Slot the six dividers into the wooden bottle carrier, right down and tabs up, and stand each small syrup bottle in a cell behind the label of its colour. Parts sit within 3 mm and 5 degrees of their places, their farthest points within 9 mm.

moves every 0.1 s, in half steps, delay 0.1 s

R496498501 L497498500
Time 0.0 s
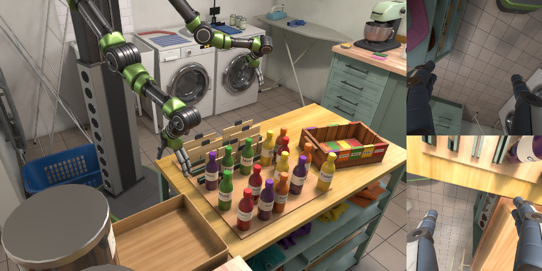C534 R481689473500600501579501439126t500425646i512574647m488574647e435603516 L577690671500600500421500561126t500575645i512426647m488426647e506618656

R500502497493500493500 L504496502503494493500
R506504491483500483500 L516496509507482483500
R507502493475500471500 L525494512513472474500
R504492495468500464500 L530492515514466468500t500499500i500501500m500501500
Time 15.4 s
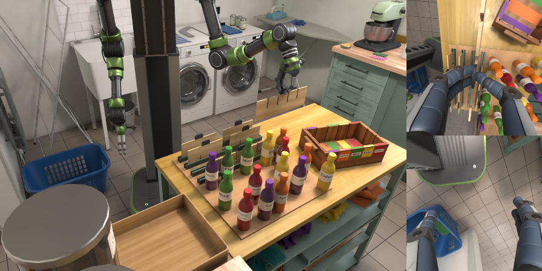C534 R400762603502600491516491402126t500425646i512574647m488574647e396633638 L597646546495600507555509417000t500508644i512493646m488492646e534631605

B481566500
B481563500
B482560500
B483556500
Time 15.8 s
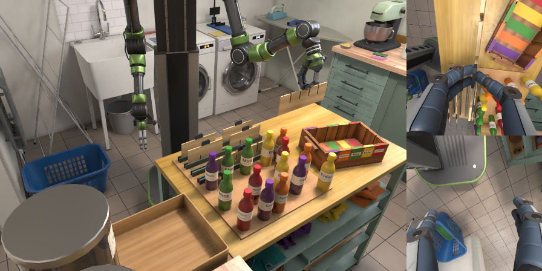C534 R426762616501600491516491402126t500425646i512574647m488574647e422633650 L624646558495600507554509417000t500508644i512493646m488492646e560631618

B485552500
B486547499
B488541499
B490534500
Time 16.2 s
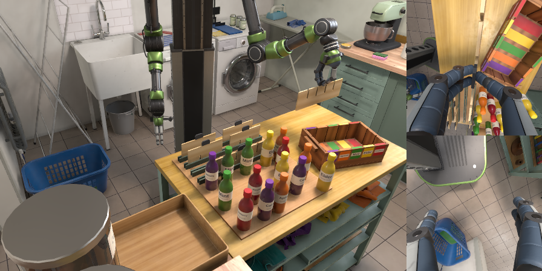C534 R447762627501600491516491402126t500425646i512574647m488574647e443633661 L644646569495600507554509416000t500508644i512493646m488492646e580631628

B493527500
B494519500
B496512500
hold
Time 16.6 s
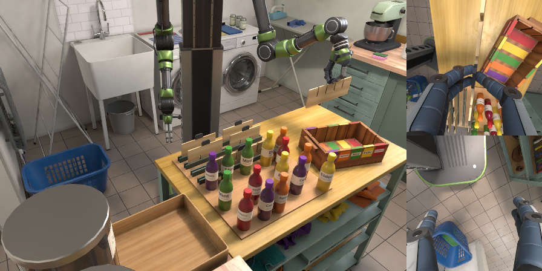C534 R458762632501600491516491402126t500425646i512574647m488574647e454633666 L656646574495600507554509416000t500508644i512493646m488492646e592631633

hold
hold
hold
hold
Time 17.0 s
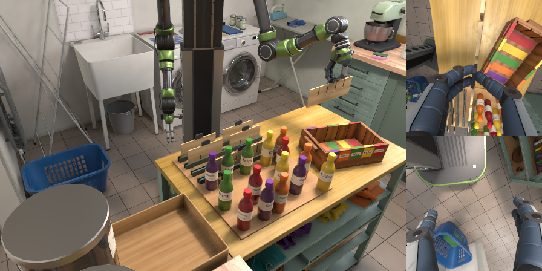C534 R459762633502600491516491402126t500425646i512574647m488574647e455633667 L656645574495600507554509416000t500508644i512493646m488492646e593631634

hold
hold
hold
hold
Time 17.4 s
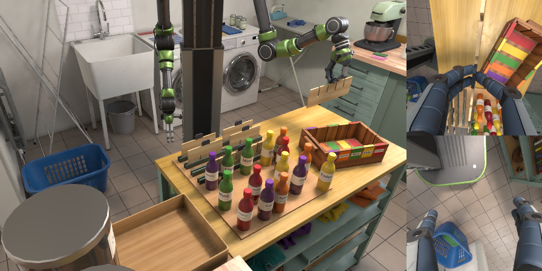C534 R459762633501600491516491402126t500425646i512574647m488574647e455633667 L656646574495600507554509416000t500508644i512493646m488492646e593631634

hold
L506492475500508500500
L516488446502516500500
L528488410502528500500
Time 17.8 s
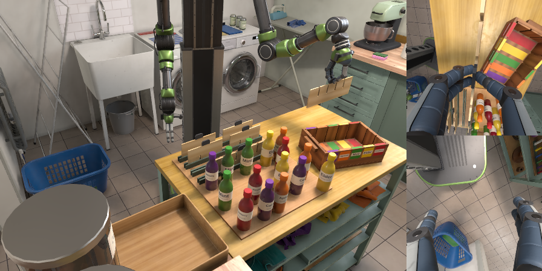C534 R459762633502600491516491402126t500425646i512574647m488574647e455633667 L656645574495600507554509416000t500508644i512493646m488492646e593631634

L536496385504536501500
L538516373502538500500
L538540375502538500500
L529574398502530500500
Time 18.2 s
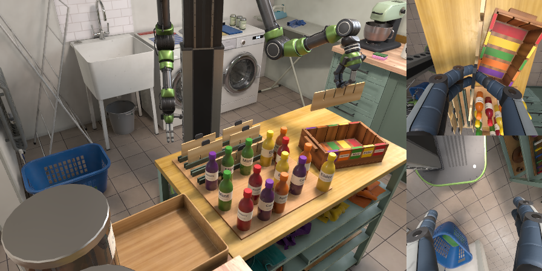C534 R459762633501600491516491402126t500425646i512574647m488574647e455633667 L662645558496599510539511409000t500508644i512493646m488492646e601625623

L520602427500524500500
L510610455t500481490m500519490
L505604477498508500500
L502572492
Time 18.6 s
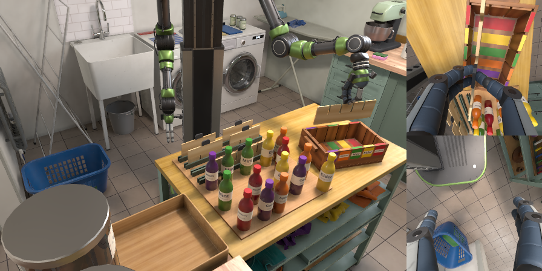C534 R459762633501600491516491402126t500425646i512574647m488574647e455633667 L666658544496599512525513404000t500508644i512493646m488493646e606620616

hold
L498514502
hold
hold
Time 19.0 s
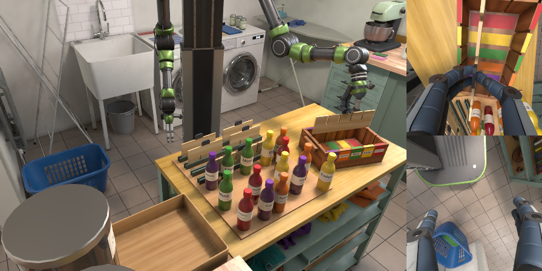C534 R459762633501600491516491402126t500425646i512574647m488574647e455633667 L666668543496599512524512404000t500508644i512493646m488493646e605620616

hold
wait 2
L498502502496500499500
L497506503494500499500
L497512503
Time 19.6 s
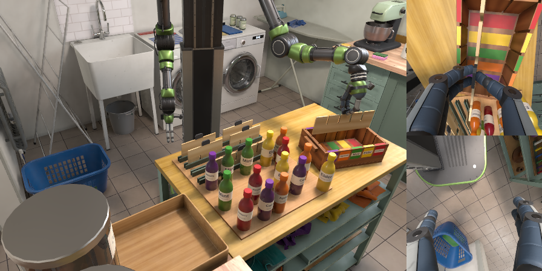C534 R459762633501600491516491402126t500425646i512574647m488574647e455633667 L666668543497599510524511404000t500508644i512493646m488493646e605620616

L499514504
L500518502
L498522502
L498516502
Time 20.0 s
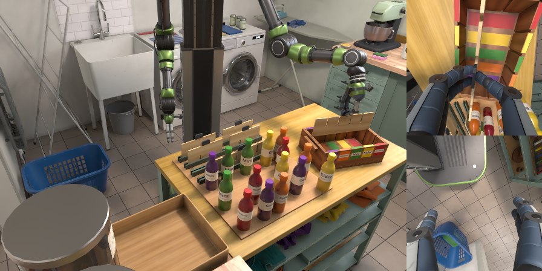C534 R459762633501600491516491402126t500425646i512574647m488574647e455633667 L666671543497600509524509403000t500508644i512493646m488493646e604621617

hold
hold
hold
hold
L500518502
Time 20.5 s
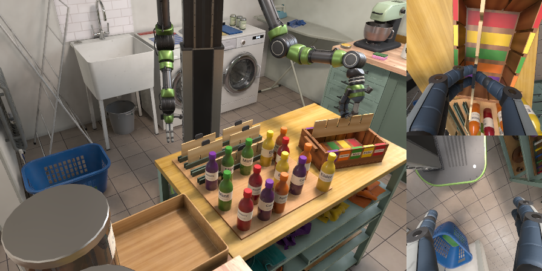C534 R459762633502600491516491402126t500425646i512574647m488574647e455633667 L666672543497600509524509403000t500508644i512493646m488493646e604621617

L500536502
L500554502
L500562502
L500568502
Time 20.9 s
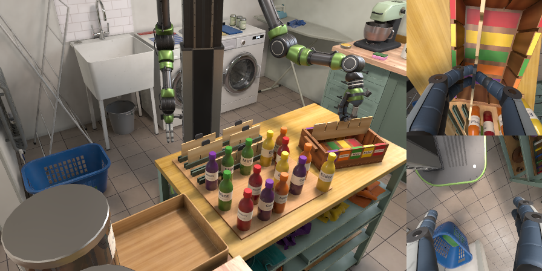C534 R459762633502600491516491402126t500425646i512574647m488574647e455633667 L666678543497600509524509403000t500508644i512493646m488493646e604621617

L499568504
L499562504
L499552504
L500540502
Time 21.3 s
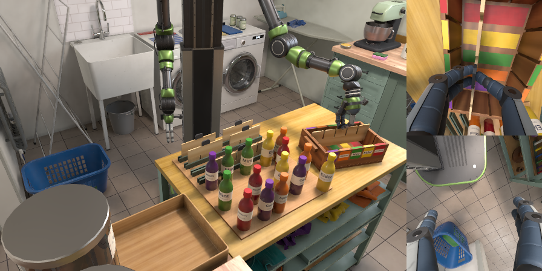C534 R459762633502600491516491402126t500425646i512574647m488574647e455633667 L666688543497600509524509403000t500508644i512493646m488493646e605621617

L500532502
hold
L500510502
L498504502
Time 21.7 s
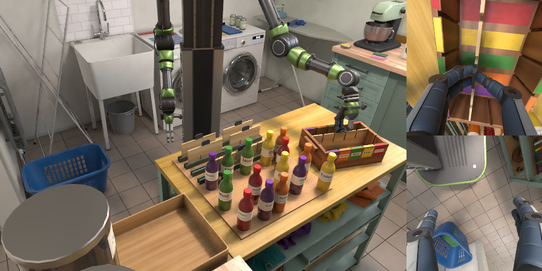C534 R459762633502600491516491402126t500425646i512574647m488574647e455633667 L666693543497600509524509403000t500508644i512493646m488493646e605620617

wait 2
L498500502t500486493i500514493m500515493
L498496502t500495498i500505498m500505498
Lt500501500i500499500m500499500
L498496502t500502500i500498500m500498500
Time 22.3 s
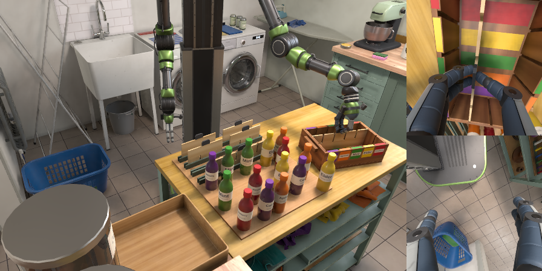C534 R459762633502600491516491402126t500425646i512574647m488574647e455633667 L666692543497600509524509403000t500509644i512492646m488492646e605620616

Lt500503500i500497500m500497500
Lt500503500i500496500m500496500
Lt500503500i500497500m500497500
Li500497500m500497500
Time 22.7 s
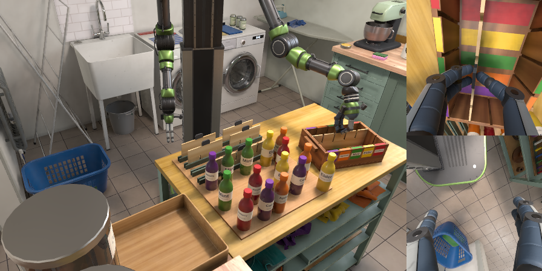C534 R459762633501600491516491402126t500425646i512574647m488574647e455633667 L666692543497600509524509403007t500513645i512489646m488489646e605620617

Li500498500m500498500
Lt500501500i500498500m500498500
hold
L498496500t500501500
Lt500501500
Lt500501501
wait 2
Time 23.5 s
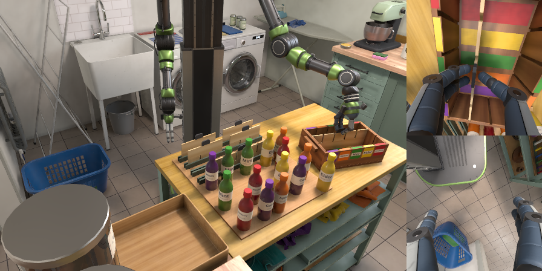C534 R459762633501600491516491402126t500425646i512574647m488574647e455633667 L666692542497600509524509403014t500516645i512485646m488485646e605620617

L498466502500502498500
L492436500500506498500
L478404497501514496500
L459394493501524494500
L441404487504536493500
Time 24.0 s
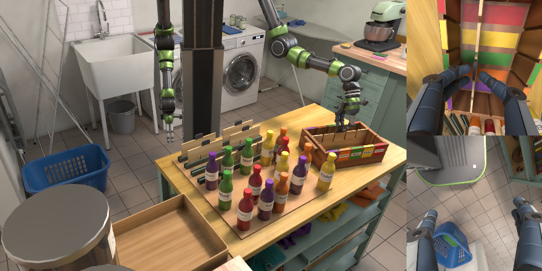C534 R459762633501600491516491402126t500425646i512574647m488574647e455633667 L666685542498600509522509403014t500516646i512485646m488485646e604621617

L428422482504546493500
L422444481504550491500
L420458480504552491500
L420472480504552491500
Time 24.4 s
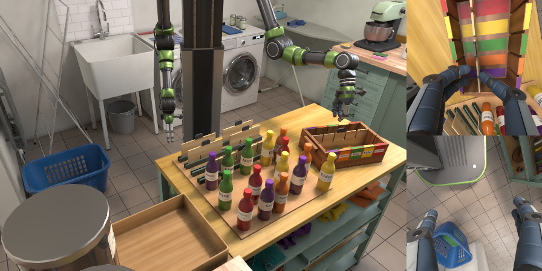C534 R459762633501600491516491402126t500425646i512574647m488574647e455633667 L656672540505599510501510401014t500516646i512485646m488485646e599624618

L418482482502554490500
L418488482502554490500
L418490482500554490500
L418494480500552490500
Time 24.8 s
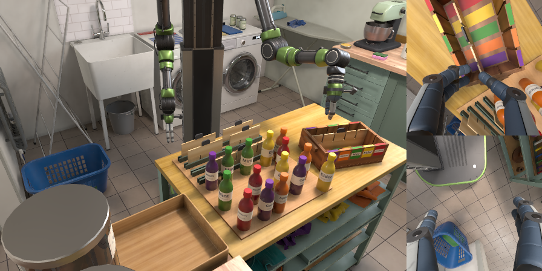C534 R459762633501600491516491402126t500425646i512574647m488574647e455633667 L644668536513599509473513404014t500516646i512485646m488485646e593626618

L420494480498552489500
L420498480498552489500
L420498482498552489500
L420498482496554491500
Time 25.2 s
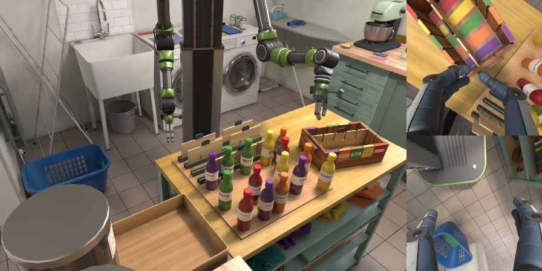C534 R459762633502600491516491402126t500425646i512574647m488574647e455633667 L632668533521598504448515416014t500516646i512485646m488485646e588628619

L420498482496554491500
L420500482494552490500
L420498482494552490500
L420500482494552490500
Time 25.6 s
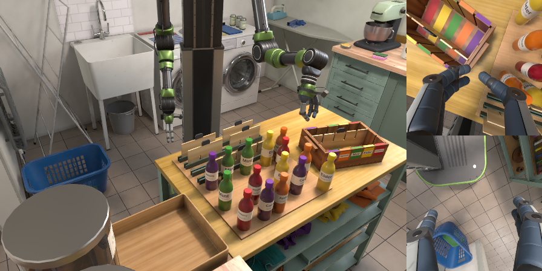C534 R459762633502600491516491402126t500425646i512574647m488574647e455633667 L620668530527596495427517433014t500516646i512485646m488485646e583629621

L422500483493554492500
L422498483493554492500
L422498483491554494500
L422500483491552494500
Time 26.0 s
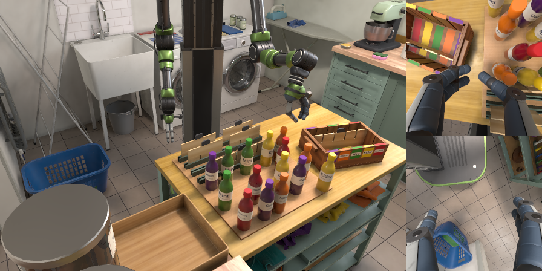C534 R459762633502600491516491402126t500425646i512574647m488574647e455633667 L608668526529594484412519456014t500516646i512485646m488485646e579631622

L422500483491552494500
L422500483491552494500
L422498483491554496500
L424498483491554496500
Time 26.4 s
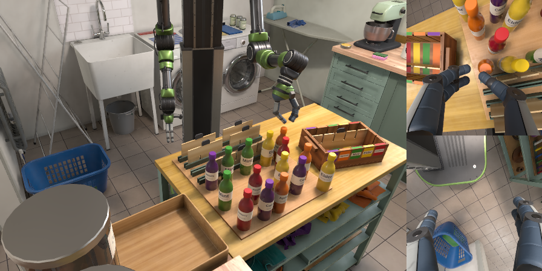C534 R459762633502600491516491402126t500425646i512574647m488574647e455633667 L596668523526592472404521481014t500516646i512485646m488485646e576631623

L424498483489554495500
L424500483488552497500
L424502483488552497500
L424502483490552500500
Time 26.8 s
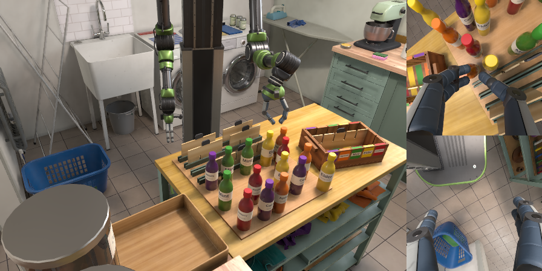C534 R459762633502600491516491402126t500425646i512574647m488574647e455633667 L584668519518590460403523508014t500516646i512485646m488485646e574631623

L424504481490552500500
L424506481490554500500
L424510481487554501500
L424516481489554502500
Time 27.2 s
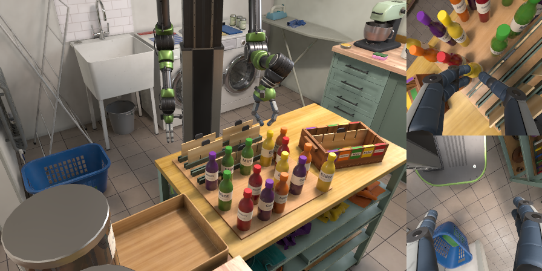C534 R459762633502600491516491402126t500425646i512574647m488574647e455633667 L572668516506587452409525533014t500516646i512485646m488485646e572631621

L426524482489552504500
L426536482489552504500
L428552482489550504500
L441570487491542502500
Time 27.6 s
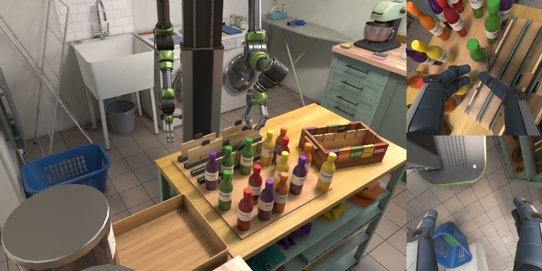C534 R459762633502600491516491402126t500425646i512574647m488574647e455633667 L560672513491584447422527556014t500516646i512485646m488485646e571629618

L457578490493532503500
L476562497
hold
hold
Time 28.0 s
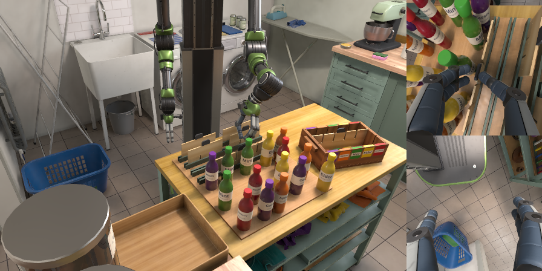C534 R459762633502600491516491402126t500425646i512574647m488574647e455633667 L551683510479582447434528570014t500516646i512485646m488485646e570628614

hold
L500500502
hold
L500502500
L502514498
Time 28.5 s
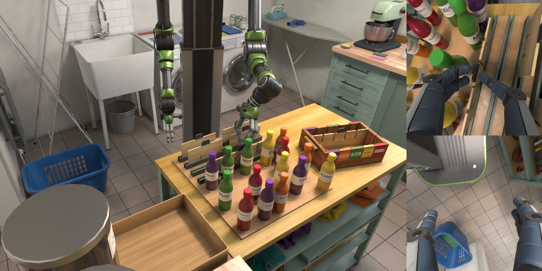C534 R459762633502600491516491402126t500425646i512574647m488574647e455633667 L551685510478582447435528570014t500516646i512485646m488485646e570628614

L505528497t500495500i500503500m500504500
L505542497i500504500
L504548499t500494500i500504500m500504500
L502538500t500494500i500504500m500505500
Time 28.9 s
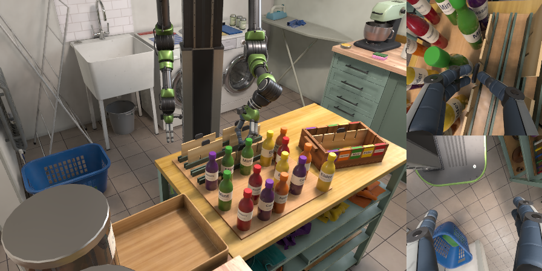C534 R459762633502600491516491402126t500425646i512574647m488574647e455633667 L551688510478582447435528570008t500513646i512487646m488488646e570627613

Lt500494500i500504500
Lt500499499i500501500m500501500
Lt500491495i500508496m500508496
Lt500483491i500515493m500515493
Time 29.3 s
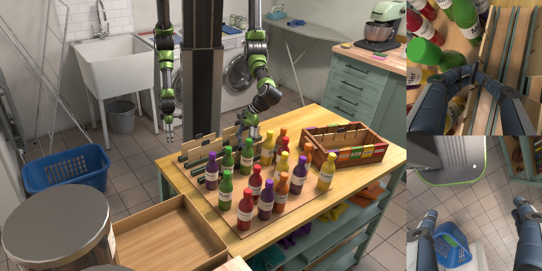C534 R459762633502600491516491402126t500425646i512574647m488574647e455633667 L551693509478582446435529570003t500509646i512489647m488489647e570626612

Lt500478487i500519491m500519490
Li500518491
Lm500519491
L499494504t500480489i500519491
L495470511
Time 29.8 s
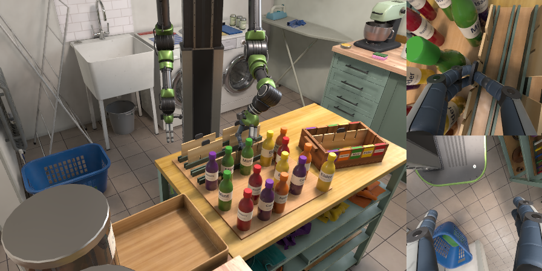C534 R459762633502600491516491402126t500425646i512574647m488574647e455633667 L551693510478582447435528570000t500506644i512490646m488490646e570626612

L490438518
L487400520
L488372518
L493354513
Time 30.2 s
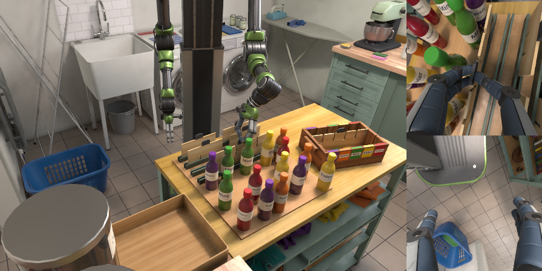C534 R459762633502600491516491402126t500425646i512574647m488574647e455633667 L550684512478582447435529570000t500507644i512491646m488490646e570628615

L496348507
L501346504498498500500
L505348503494496501500
L523362507491484502500
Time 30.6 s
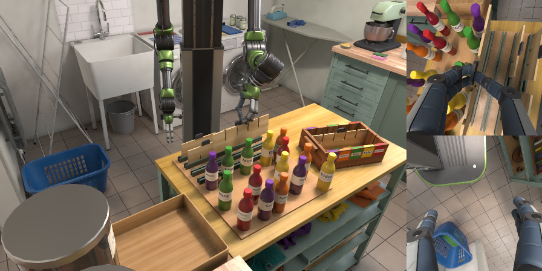C534 R459762633502600491516491402126t500425646i512574647m488574647e455633667 L550660512479582446434529570000t500507644i512491646m488490646e569628615

L541380509491472504500
L557414513499460504500
L567444513505454503500
L573470512509452504500
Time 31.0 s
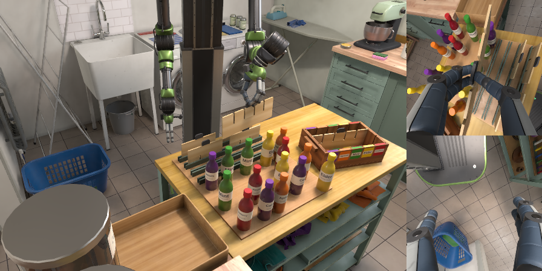C534 R459762633502600491516491402126t500425646i512574647m488574647e455633667 L556643513486580441424530558000t500507644i512491646m488490646e571628615

L575486513509450504500
L577494513505448503500
L577498513503448503500
L577498513503446503500
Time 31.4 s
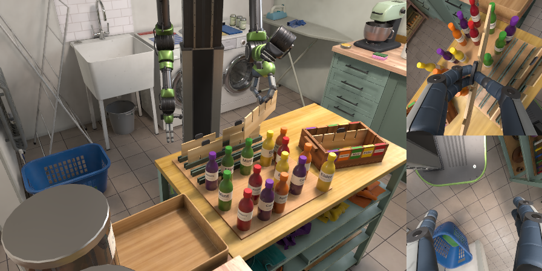C534 R459762633502600491516491402126t500425646i512574647m488574647e455633667 L568640515500582443411526537000t500507644i512491646m488490646e573629616

L577496513503446503500
L577498513502446502500t500481490m500520490
L577498513502448502500
L577498513499448504500
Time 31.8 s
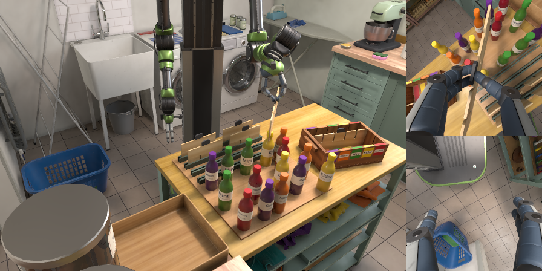C534 R459762633502600491516491402126t500425646i512574647m488574647e455633667 L580640517515583447403524511000t500507644i512491646m488491646e574630619

L579498512499448504500
L577498511499446504500
L579498514500446502500
L577498513500446502500
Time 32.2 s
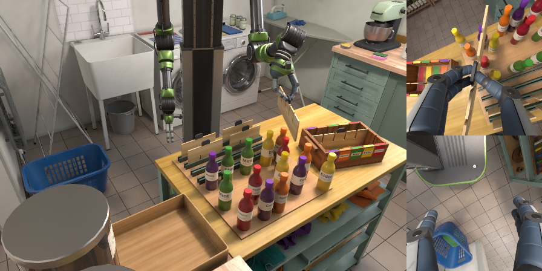C534 R459762633502600491516491402126t500425646i512574647m488574647e455633667 L593640518527584453404522483000t500507645i512491646m488491646e576631621

L577498513500446502500
L577498511497448503500
L577498511497448503500
L579498512497448503500
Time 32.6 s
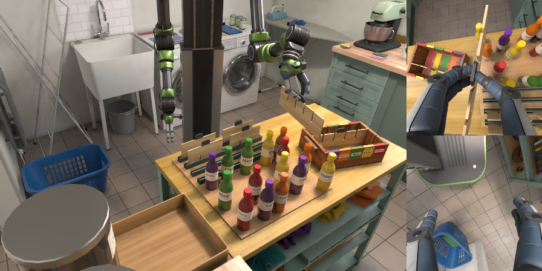C534 R459762633502600491516491402126t500425646i512574647m488574647e455633667 L605640520538584462412520456000t500507645i512491646m488491646e578631622

L579496512498446502500
L577496511498446502500
L577496511498446502500
L577498511498448502500
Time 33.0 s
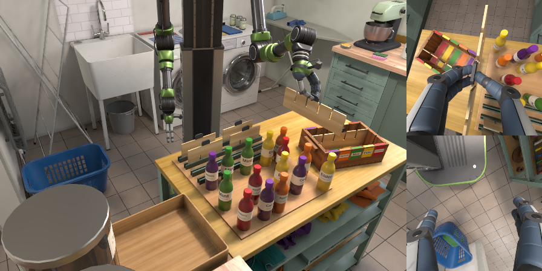C534 R459762633502600491516491402126t500425646i512574647m488574647e455633667 L618640522546585473428518433000t500507645i512491646m488491646e580630621

L579498512498448502500
L579498512498448502500
L580496510496446501500
L580500510496446501500
